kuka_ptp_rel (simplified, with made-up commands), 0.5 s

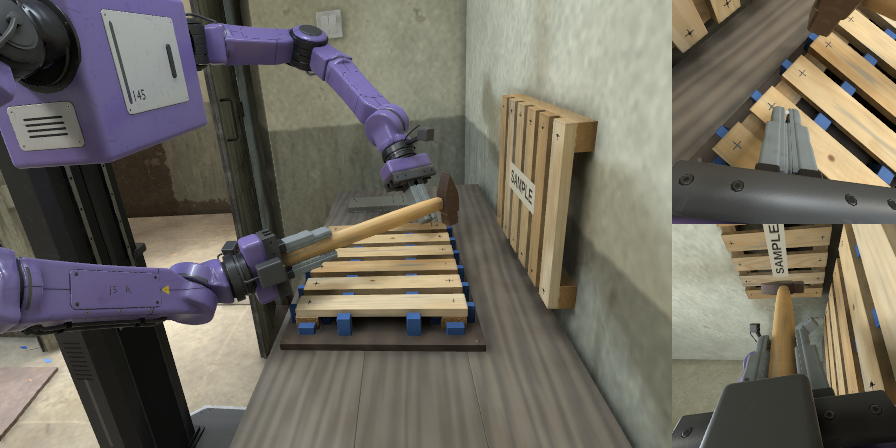R joints 18 61 99 116 97 -59 -124, 417 -120 925, 84 53 11, 16 -5 -99, 25. L joints 86 39 62 91 89 23 -17, 577 87 886, 34 -54 -77, -84 -54 0, 2. Torso joints 832. Base. Camera 554 -709 1193, -18 91 -36, 98 15 -10

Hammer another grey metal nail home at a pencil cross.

R: GRIP(0.0)
L: PTP_REL {A1 -1.41, A2 -4.34, A3 0.62, A4 -3.73, A5 -0.04, A6 0.15, A7 0.79}
L: GRIP(3.6)
